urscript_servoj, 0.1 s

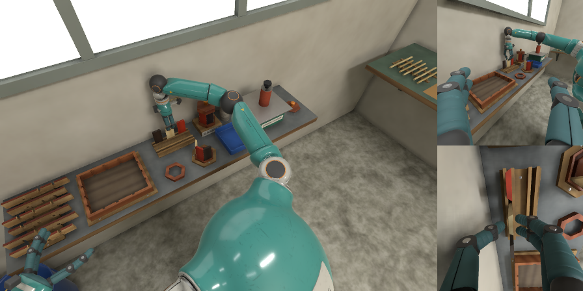R joints 126 59 -80 62 -79 97 52, 649 -235 107, 0 1 -100, -94 33 0, 17, tips 0 -18 145, 12 16 147, -12 17 146. L joints 34 57 50 109 -48 84 -128, 420 334 250, 34 -94 -7, -94 -34 -4, 126, tips 0 75 145, 12 -74 147, -12 -74 147. Torso joints 327. Base. Camera -31 224 937, 39 -48 -78, -78 -63 0
servoj([2.1995, 1.0212, -1.3897, 1.0888, -1.3871, 1.6922, 0.9063]) # right
rq_move(220) # right
set_thumb([0.000, -0.018, 0.145]) # right
set_index([0.012, 0.016, 0.147]) # right
set_middle([-0.012, 0.017, 0.146]) # right
servoj([0.5919, 0.9968, 0.8720, 1.9004, -0.8435, 1.4708, -2.2424]) # left
rq_move(0) # left
set_thumb([0.000, 0.075, 0.145]) # left
set_index([0.012, -0.074, 0.147]) # left
set_middle([-0.012, -0.074, 0.147]) # left
set_torso([0.327])
set_base([0.000, 0.000, 0.0000])

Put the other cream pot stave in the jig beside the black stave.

servoj([2.1760, 1.0286, -1.3894, 1.1121, -1.3940, 1.6629, 0.9086]) # right
rq_move(238) # right
set_thumb([0.000, -0.012, 0.145]) # right
set_index([0.012, 0.011, 0.147]) # right
set_middle([-0.012, 0.013, 0.146]) # right
